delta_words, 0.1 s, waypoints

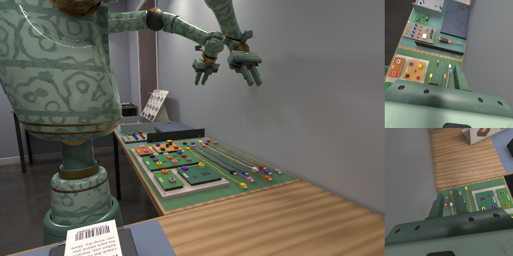R 211 -9 772, 27 77 -57, -90 0 -43, 25. L 37 -9 1097, -26 77 58, 91 -1 42, 25. Base. Camera 1121, 0 20 98, 100 -1 0

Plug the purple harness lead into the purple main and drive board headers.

R right 1 down 45 tipaway 0 L right 2 down 44 tipnear 1 B500500500
